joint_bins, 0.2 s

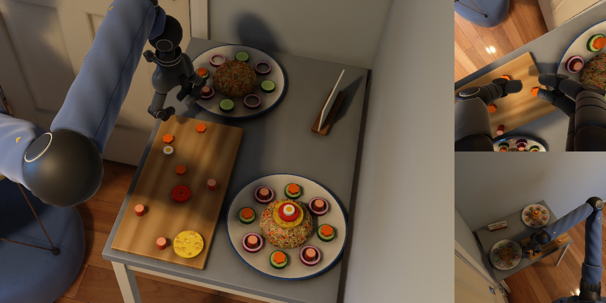R joints -10 121 30 130 -78 31 136, 527 -430 77, 9 2 -100, 98 18 9, 26, tips 0 -25 158, 15 23 160, -15 23 160. Torso joints 388. Base. Camera 54 -1270 1181, 36 48 -80, 81 -58 2

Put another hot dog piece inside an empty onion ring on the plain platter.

145 117 119 133 114 130 119 43 128 128 128 128 128 128 128 128 128 128 128 128 128
